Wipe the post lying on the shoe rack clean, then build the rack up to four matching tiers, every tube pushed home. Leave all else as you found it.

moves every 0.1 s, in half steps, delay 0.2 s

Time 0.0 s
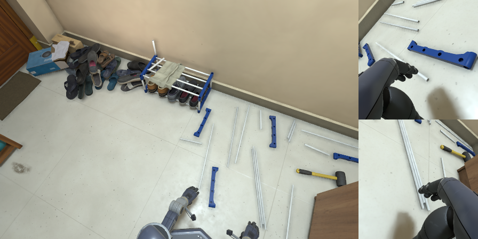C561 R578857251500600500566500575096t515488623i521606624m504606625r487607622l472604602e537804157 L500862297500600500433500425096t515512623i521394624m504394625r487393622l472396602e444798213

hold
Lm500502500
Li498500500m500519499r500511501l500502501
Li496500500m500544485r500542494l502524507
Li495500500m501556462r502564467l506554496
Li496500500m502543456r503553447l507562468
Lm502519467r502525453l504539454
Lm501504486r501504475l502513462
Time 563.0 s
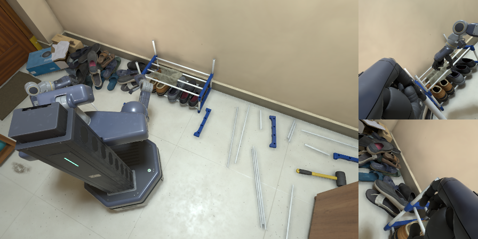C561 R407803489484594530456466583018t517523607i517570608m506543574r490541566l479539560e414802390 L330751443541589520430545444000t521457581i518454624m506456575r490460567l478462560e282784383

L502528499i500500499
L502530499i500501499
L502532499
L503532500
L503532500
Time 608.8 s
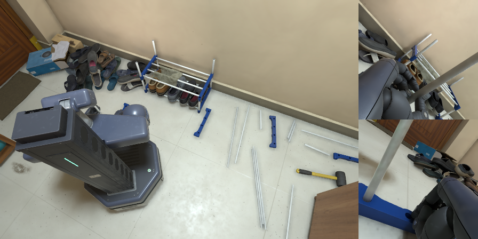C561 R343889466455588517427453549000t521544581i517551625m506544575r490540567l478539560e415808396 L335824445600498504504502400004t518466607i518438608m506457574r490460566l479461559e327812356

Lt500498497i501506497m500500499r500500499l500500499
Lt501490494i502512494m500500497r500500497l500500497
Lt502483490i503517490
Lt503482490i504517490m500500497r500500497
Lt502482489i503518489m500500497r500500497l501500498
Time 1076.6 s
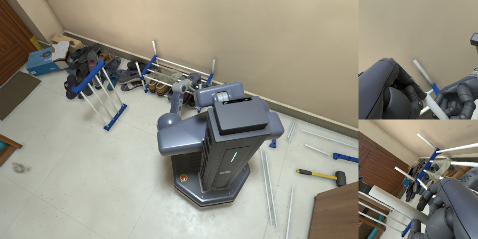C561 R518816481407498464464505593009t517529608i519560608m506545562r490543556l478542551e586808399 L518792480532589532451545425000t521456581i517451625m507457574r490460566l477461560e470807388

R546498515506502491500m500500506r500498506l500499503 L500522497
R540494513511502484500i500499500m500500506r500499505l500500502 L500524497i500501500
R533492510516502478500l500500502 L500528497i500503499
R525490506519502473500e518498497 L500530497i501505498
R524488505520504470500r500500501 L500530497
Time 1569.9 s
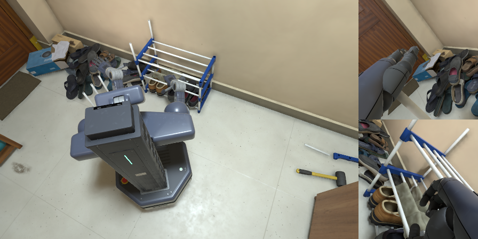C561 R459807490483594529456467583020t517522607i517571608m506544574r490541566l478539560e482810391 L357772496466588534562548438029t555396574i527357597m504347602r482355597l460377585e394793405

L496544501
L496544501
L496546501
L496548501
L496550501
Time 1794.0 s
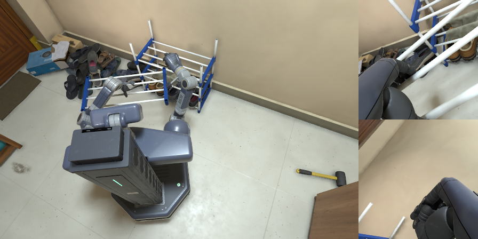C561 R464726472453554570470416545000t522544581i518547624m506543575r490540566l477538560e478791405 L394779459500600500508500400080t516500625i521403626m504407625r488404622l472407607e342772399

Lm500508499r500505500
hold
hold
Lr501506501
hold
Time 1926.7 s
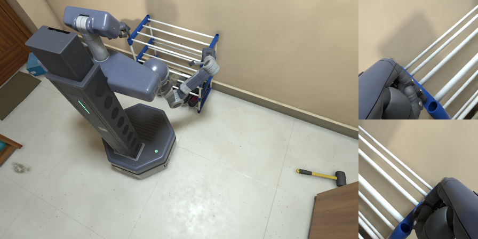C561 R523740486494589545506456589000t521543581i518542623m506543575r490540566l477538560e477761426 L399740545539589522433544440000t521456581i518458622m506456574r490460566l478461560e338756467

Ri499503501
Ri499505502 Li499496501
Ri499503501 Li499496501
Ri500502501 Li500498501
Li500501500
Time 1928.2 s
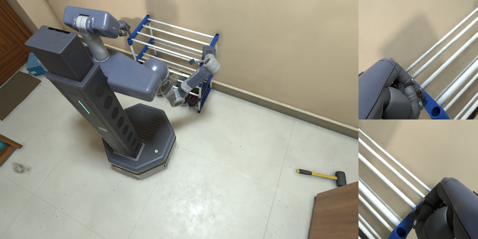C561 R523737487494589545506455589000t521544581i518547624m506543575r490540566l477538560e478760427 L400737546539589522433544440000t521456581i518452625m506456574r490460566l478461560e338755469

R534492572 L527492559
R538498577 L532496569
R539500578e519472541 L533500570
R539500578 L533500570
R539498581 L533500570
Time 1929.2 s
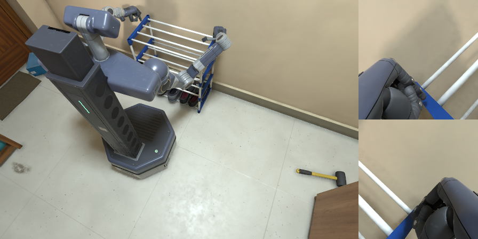C561 R542736527493589544506456590000t521544581i518547624m506543575r490540566l477538560e492744447 L416735581539590522433544440000t521456581i518452625m506456574r490460566l478461560e343738495

R509498518 L521498547
L512500529
L505500514
hold
hold
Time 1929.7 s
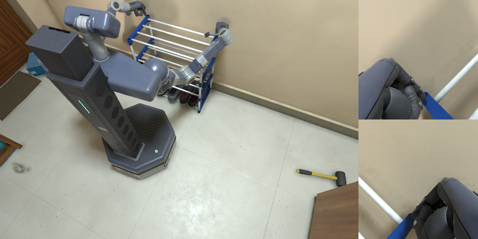C561 R546735535494589545506456589000t521544581i518547624m506543575r490540566l477538560e495738451 L423736594539590522433544440000t521456581i518452625m506456574r490460566l478461560e351728504

hold
R500508497 L498506497
R502514499 L495514496
R500516500 L495516496
R499514498 L496514495
R498510497 L498512497
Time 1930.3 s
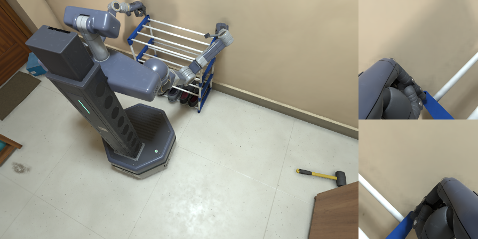C561 R546737535494589545506456589000t521544581i518547624m506543575r490540566l477538560e495739451 L422738594539589522433544440000t521456581i518452625m506456574r490460566l478461560e351729504

R498506497 L499508498
R499506498 L499508498i499500500
Ri499501500
Li500501500
Li500502499
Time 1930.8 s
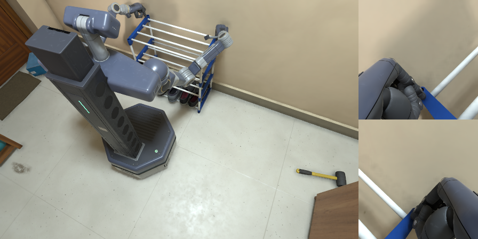C561 R546739534494589545506455589000t521544581i518548625m506543575r490540566l477538560e494740450 L422739594539589523433545440000t521456581i517451625m506456574r490460566l478461560e351731503

Ri499502501 L499508498
R498510497 L498514497
R495514494 L496522495i501505498
R494520492i500499500 L497528492i501505498
R494526492i500498500 L498536494i501506498
R495532496 L498544494i501507498
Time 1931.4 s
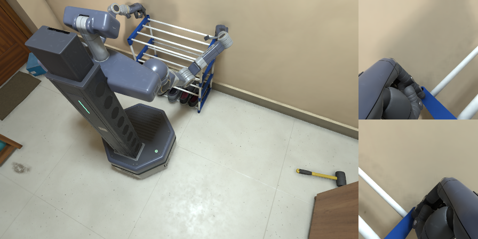C561 R546740534494589546506455589000t522544581i517552626m506543575r490540566l477538560e494741450 L422740593540589524434546441000t521456581i517449625m506456574r490460566l478461560e351732502

R494536499i500495499 L496548495i501509497
R494534499i501490497 L499546496i501510497
R496532501i502487496 L500544497i502512496
Li502514496
Li502515495
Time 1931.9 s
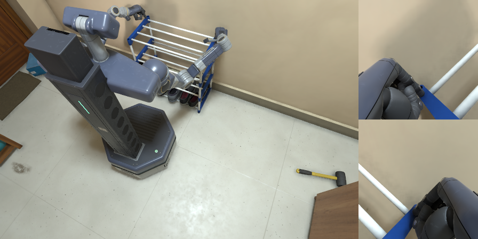C561 R545742532495588547507453588000t522544581i516557627m506543575r490540566l477538560e492743448 L421742592541588525434547441000t521456581i516444627m506456574r490460566l478461560e350734500

Ri501491497 Li503516495
Ri501491497 Li503518494
Ri502490497 Li503518494
hold
Ri502489496 Li503516494
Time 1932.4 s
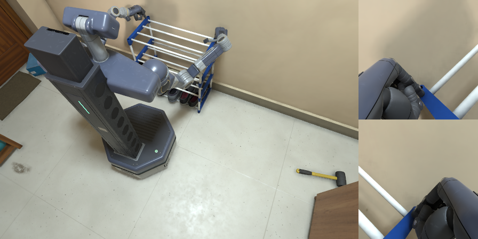C561 R545742533495588547506453588000t522544581i516552626m506543575r490540566l477538560e492743448 L421742592541588525435548441000t521456581i516446626m506456574r490460566l478461560e351734500

R498524501i502487495 L502534499i503516494
R499518506i502486495 L504526502i503516494
R500512507i503484494 L507518502i501517493
R500504507i502487495 L508510501
R499496506i501488495 L507500500
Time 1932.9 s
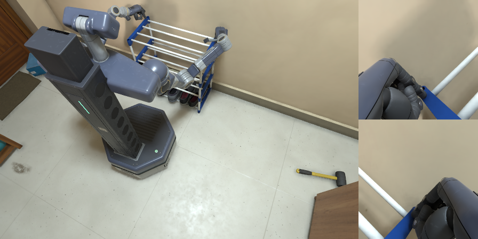C561 R546742533494588547507453588000t522544581i517551626m506543575r490540566l477538560e493742449 L421742593541588525435547441000t521456581i521452625m506456574r490460566l478461560e351733501

R500488503 L503492498i500512494
R500486500 L500488497i500508496
Ri500498499 Li501508496
R500496497i500502501 Li499495502
Ri499504502 Li498492503
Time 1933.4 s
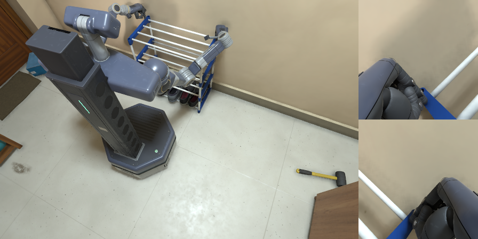C561 R546740535494589545506456589000t521544581i519540622m506543575r490540566l477538560e494740450 L422740594539589522433544440000t521457581i519462620m506456574r490460566l478461560e352731503

Ri499504502
Ri499503501 Li499495502
Ri500502501 Li500498501
Ri499503501
Li500499500
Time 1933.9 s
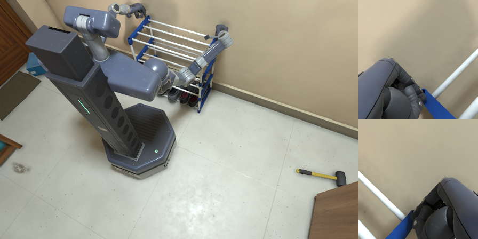C561 R546740535494589545506456589000t521544581i518545624m506543575r490540566l477538560e494740450 L422740594539589522433544440000t521456581i518454624m506456574r490460566l478461560e352731503

Ri500501500
hold
R499496496 L499496496i500501500
R500490490 L496490491i500502500
R496484478i500502501 L489486478i500501500e482504493
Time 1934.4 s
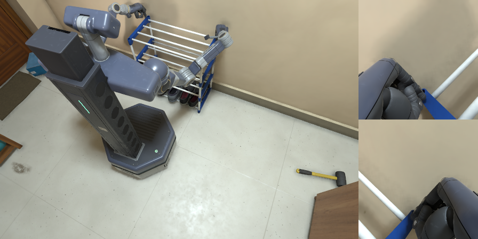C561 R546740535494589545506456589000t521544581i518546624m506543575r490540566l477538560e494740450 L422740594539589522433544440000t521456581i517452624m506456574r490460566l478461560e352731503

R489484456 L481484459i500499500
R480490434 L474486439
R469496423 L466492425
R460500420 L461498419
R455500421 L462502416i500498501
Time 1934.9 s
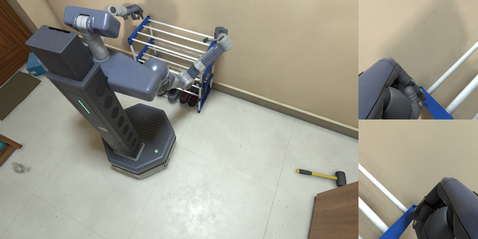C561 R543737523494589545506455589000t521544581i518548625m506543575r490540566l477538560e493744447 L417736583539589523433544440000t521456581i518454624m506456574r490460566l478461560e346735498

R455500421 L463502418e472538443
R455502421 L463500418e475536444
R455502421 L463500418i499499500e484536442
R455502424 L465502421
R459500433 L470500430
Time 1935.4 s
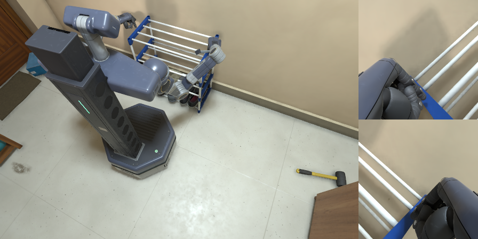C561 R531737502494589545507455589000t522544581i518548625m506543575r490540566l477538560e484754436 L407736561539589523434545440000t521456581i518453624m506456574r490460566l478461560e338747483

R473500451 L477500450
R484500469 L484500469
R492500486
L499500496
hold
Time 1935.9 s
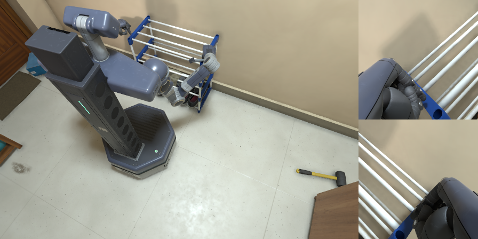C561 R523737488494589545507455589000t522544581i518548625m506543575r490540566l477538560e479759428 L401737547539589523433544440000t521456581i518454624m506456574r490460566l478461560e337754470

hold
R498508491 L495508494
R496518485 L493518490
R498518487 L494518492
R500512493 L496512495
R500506497 L499506498
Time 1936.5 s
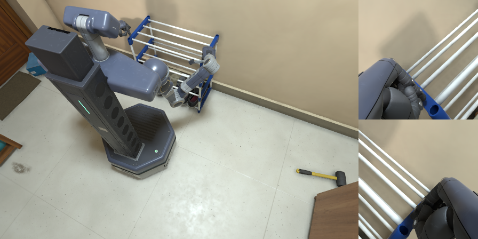C561 R523739486494589545506456589000t522544581i518548625m506543575r490540566l477538560e477760426 L400739546539589522433544440000t521456581i518454624m506456574r490460566l478461560e338756468

hold
R499502498i499500500
hold
hold
Li500497501
hold
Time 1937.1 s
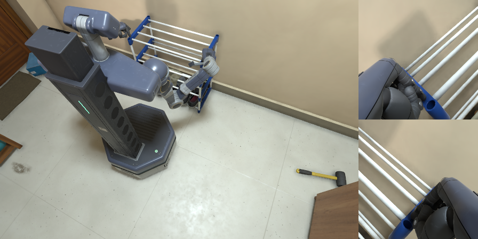C561 R523741486494589545506455589000t522544581i517548625m506543575r490540566l477538560e476761425 L399740545539589522433544440000t521456581i518454624m506456574r490460566l478461560e339756466

R500504500 L500504497i499496501
R500508500 L500510497i499496501
R500512497 L500514500
R500516497 L500518500i499496501
R500520500i500498499 L500524500i499495501
R500526500i500496499 L500530500
R499528498 L500532500
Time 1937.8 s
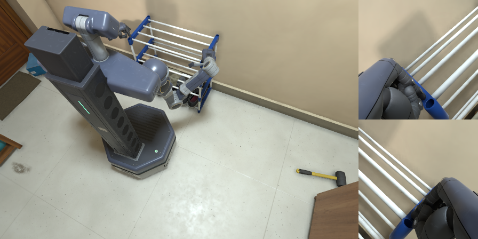C561 R523741485494589546506455589000t522544581i517550625m506543575r490540566l477538560e475761424 L399741545540589523433545440000t521456581i517452624m506456574r490460566l478461560e340757465

R500530500i501493498 L503532500
R502530503i501495499 L504532502
R501530504i501493498 L505534504i500499500
R501532504i501492497 L504536505
R501534504 L505538504i500501500
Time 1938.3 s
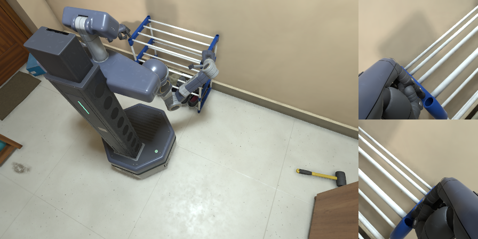C561 R523743485494588547506453588000t522544581i517552626m506543575r490540566l477538560e474762422 L399743545540588524434546441000t521456581i517449625m506456574r490460566l478461560e341758462

R501534504i501491497
Ri502489496
Ri502488496 L506534505i501505498
Ri502490497
Ri502490496 Li502509497
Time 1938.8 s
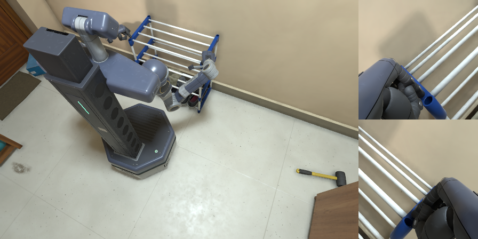C561 R522744485495588548506453588000t522544581i516552626m506543575r490540566l477538560e473762421 L399744544541588525434547441000t521456581i516446626m506456574r490460566l478461560e341759461

Ri502490496 Li502513495
Li502511497
R502530503 L505534504
R501526502 L504530502i502510497
R500524500i501493498 L504526499
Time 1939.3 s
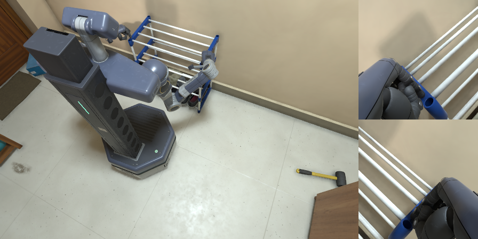C561 R522744485495588548506453588000t521544581i518546624m506543575r490540566l477538560e473762422 L399744544541588525434548441000t521456581i517448626m506456574r490460566l478461560e342759461

R500524500 L502526499
R500526500 L503528500i501508497
R500528500i500493497 L504530502
R500530500 L504532502
R501532502 L504534502i501509496
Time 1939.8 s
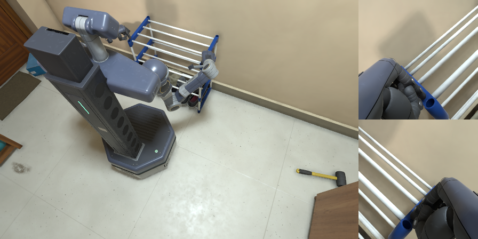C561 R522743484495588547506453588000t522544581i518548625m506543575r490540566l477538560e473762422 L398744544540588525434547441000t521456581i518451625m506456574r490460566l478461560e342759461

L504536502i501510496
Li502511495
R501532504 Li502513495
Ri502490496
Ri502489496 Li502514495
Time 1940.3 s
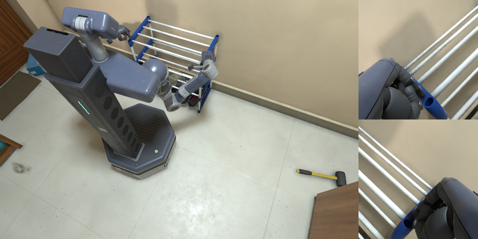C561 R522744484495588548506453588000t522544581i517550625m506543575r490540566l477538560e473762421 L398744543541588525434547441000t521456581i517448626m506456574r490460566l478461560e342759460

hold
R501528504 L505530506i502513495
R502518506i502488496 L507518510i502513495
R503510508 L508510511i502512495
R503506508 L506506511i502511495
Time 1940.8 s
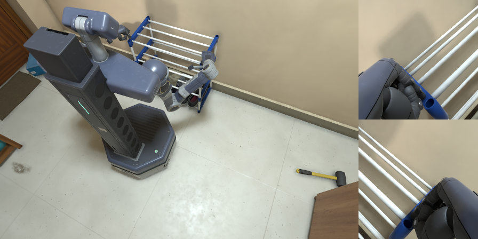C561 R522744484494588547506453588000t522544581i517548625m506543575r490540566l477538560e473762421 L399744544541588525434547441000t521456581i517452625m506456574r490460566l478461560e342759461

R504500505 L502500506e488490511
R502492503 L501492504i501505498
R500488500 L500488503i500502499
Ri499502501 L499488498i499497501
Ri499505502 Li500498501
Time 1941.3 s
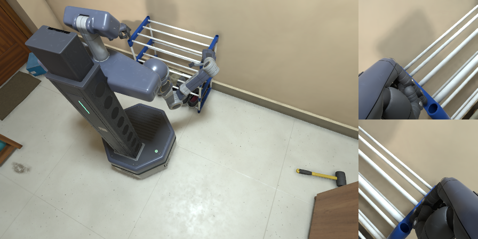C561 R523742486493589545506456589000t521544581i519540622m506543575r490540566l477538560e475761424 L400742546539589522433544440000t521456581i519460621m506456574r490460566l478461560e339757465

Ri499505502 Li500498501
Li499496502
Ri500502501 Li499496501
Li499498501
R500502500i500502501
hold
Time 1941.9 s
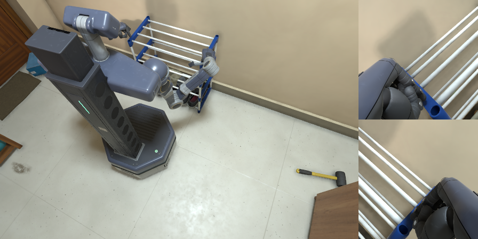C561 R523741486494589545506456589000t521544581i518546624m506543575r490540566l477538560e476761424 L400741546539589522433544440000t521456581i518455624m506456574r490460566l478461560e339756466

Li500499500
hold
hold
R502492503 L502492506
R506486511 L506484515
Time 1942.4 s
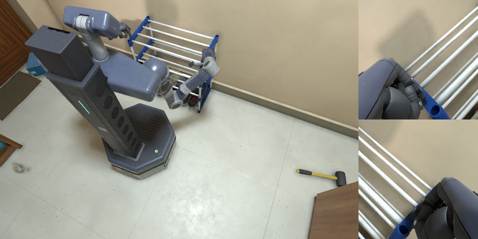C561 R523742486494589545506455589000t521544581i518547624m506543575r490540566l477538560e476761424 L400741546539589522433544440000t521456581i517453624m506456574r490460566l478461560e339756466

R513484528e516488531 L518484537
R521486544 L528488557
R529492558 L535494569
R532496566 L537498575
R533498570 L538500579
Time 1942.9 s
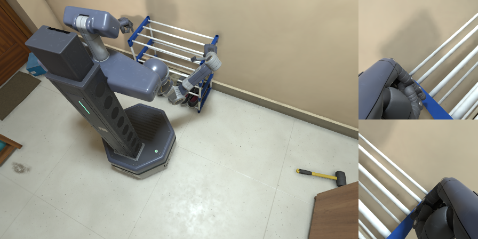C561 R526738494493589545506456589000t521544581i518547624m506543575r490540566l477538560e479758430 L404738556539590522433544440000t521456581i517453624m506456574r490460566l478461560e337752475

R534500572 L539500581
R534500572 L539500581
R533498570 L538500579e527454555
R533498570 L536500578e530452553
R533500570 L533500573e536454548
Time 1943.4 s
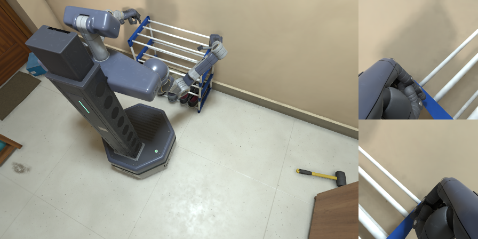C561 R536738514493589544506456590000t521544581i518547624m506543575r490540566l477538560e486751440 L415738578539590521433543440000t521456581i517453624m506456574r490460566l478461560e342741492

R534500567 L525500556
R532498561 L518498537
R524498545 L508498517
R515498529
R505498514 L499500498
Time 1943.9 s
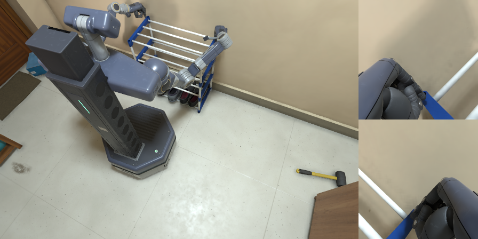C561 R545738532493589544506456590000t521544581i518547624m506543575r490540566l477538560e493742449 L422738593539590522433544440000t521456581i517453624m506456574r490460566l478461560e350730503

hold
hold
hold
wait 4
R500506497 L500506500
R500512497 L500514500
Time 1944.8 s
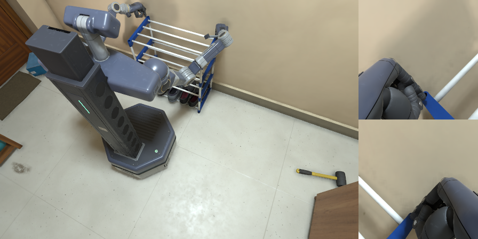C561 R546738535494589545506455589000t521544581i518547624m506543575r490540566l477538560e494739450 L422738594539589522433544440000t521456581i517453624m506456574r490460566l478461560e351730503

R500516497 L500516497
R499514498 L498512497
R499510498 L498508497
R499506498 L498508497i499497501
R499506498i499501500 L499508498
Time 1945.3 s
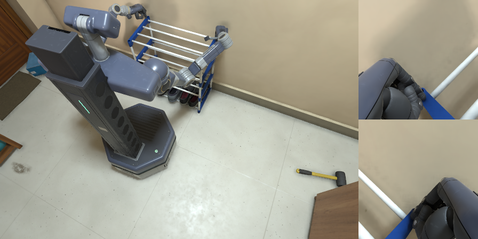C561 R546742535494589545506455589000t521544581i518547624m506543575r490540566l477538560e494741450 L422742594539589522433544440000t521456581i517452624m506456574r490460566l478461560e351731502

Li499498501
Li500498501
Ri499502501 Li500500501
Li501503499
hold
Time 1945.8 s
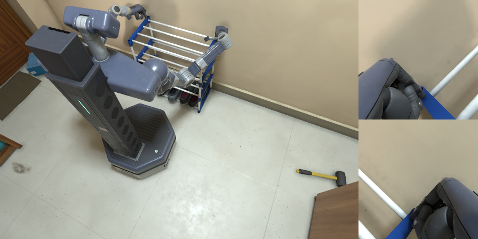C561 R546742534494589545506455589000t521544581i517547624m506543575r490540566l477538560e494741449 L422742593539589523433545440000t521456581i517449625m506456574r490460566l478461560e351732502

Li501505499
R499512498i500499500 L499512498
R496518495 L498518494
R495524494 L496526491i500503499
R495530496i500497499 L494534492
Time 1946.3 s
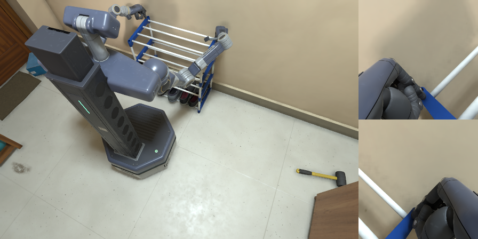C561 R546742534494589546506455589000t522544581i517551625m506543575r490540566l477538560e493741449 L422742593539589523433545440000t521456581i518452625m506456574r490460566l478461560e351732502

R495538496 L495542494
R495546496 L496550495
R496544498i501494498 L498550497i501508497
R496540501 L500546497i501509497
R496538501i501492498 L500546497
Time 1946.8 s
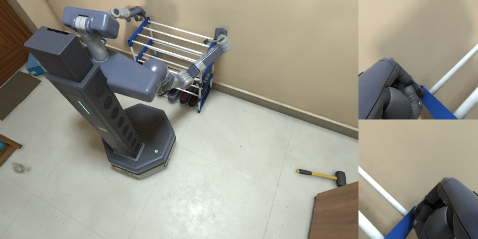C561 R545744533495588547506453588000t522544581i516554626m506543575r490540566l477538560e492743448 L421744592541588525434547441000t521456581i516445626m506456574r490460566l478461560e350734500

R496540501i501491497 L502546499i502514496
R496542501i502490497 L502548499i502516495
R496544501i502485495 L502550499i503518495
Ri503482494 L503550498i503520494
R495544504i503481494 Li503521493
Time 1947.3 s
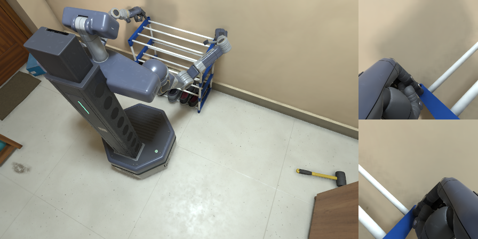C561 R546745533495587548507452587000t522544581i516558627m506543575r490540566l477538560e492744447 L420745592541587526435548442000t521456581i515440627m506456574r490460566l478461560e350735499

Ri504480493 Li503520493
Ri504479493 L502552499i504520493
Ri503480492 Li504522492
Ri499482493 Li504522492
Ri496482492 Li502522491
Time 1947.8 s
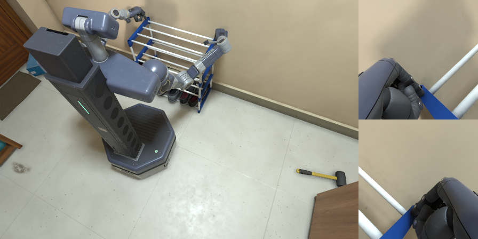C561 R546744533496587549507451587000t522544581i522553626m506543575r490540566l477538560e492744447 L420744592542587526435549442000t521456581i518444627m506456574r490460566l478461560e350736499

R492544503i497482492 L504548499i504523491
R500532503 L502536503i505523491
R502520506i504480492 L505524506i505523490
R505512506i504480491 L505514506i504520491
R505504504i504483492 L504504505i504518492
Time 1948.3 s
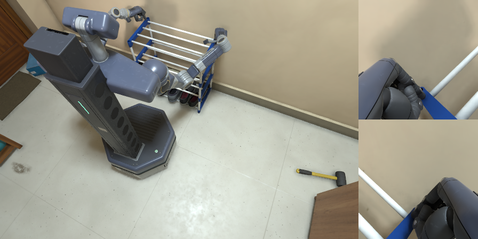C561 R545744534494588548506452588000t522544581i517549625m506543575r490540566l477538560e492743448 L421744592541588525434547441000t521456581i517452624m506456574r490460566l478461560e351735500

R504494502i504485493 L501494502
R502490499 L500488500i503512494
R500490497i502494497
Ri499504502 L500492497i499498501
Ri498508503 Li499492503
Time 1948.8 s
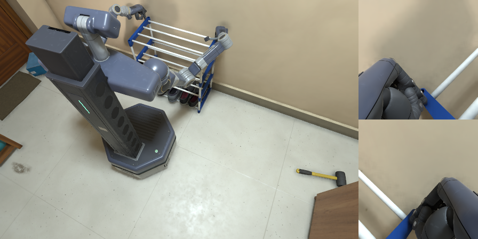C561 R546742535494589545506456589000t521542581i519539621m506543575r490540566l477538560e494741449 L422742594539589522433544440000t520458581i519461621m506456574r490460566l478461560e352732502

Ri499508503 Li498491503
hold
Ri500502501 Li499495502
hold
Li500498501
Ri499501500 Li500499500
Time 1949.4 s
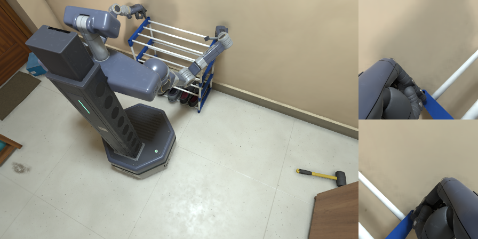C561 R546742535494589545506456589000t521544581i518546624m506543575r490540566l477538560e494741449 L423742594539589522433544440000t521457581i518455624m506456574r490460566l478461560e352731502

L499500498
hold
R498500504 L502502503i500501500
R498502511 L506504511i500500501
R497508510i500499500 L507508510
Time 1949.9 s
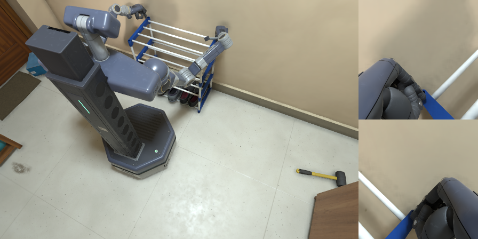C561 R546742535494589545506456589000t522544581i517547624m506543575r490540566l477538560e494741449 L422742594539589522433544440000t521456581i517452624m506456574r490460566l478461560e352731502

R497512502 L502512503
R497512500i500500501 L499512498
R499512498 L498512497
L498514497e496502498
Le496500501
